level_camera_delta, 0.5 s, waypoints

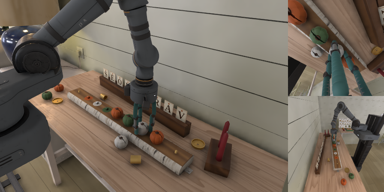R 8 500 630, -1 100 0, 67 1 74, 52. Base. Camera 570, 1 49 87, 100 -3 0

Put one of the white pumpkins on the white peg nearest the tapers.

R501500501500500500515
